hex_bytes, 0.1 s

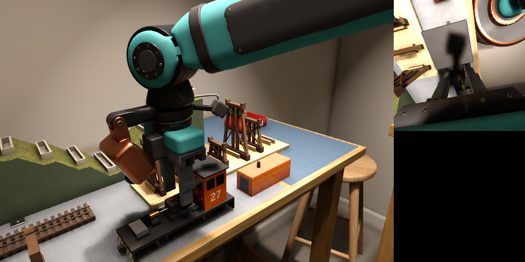R -47 267 404, 0 100 0, 60 0 -80, 43. Camera 341, -2 37 93, 100 5 0

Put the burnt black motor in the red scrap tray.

8048048278008008009C6
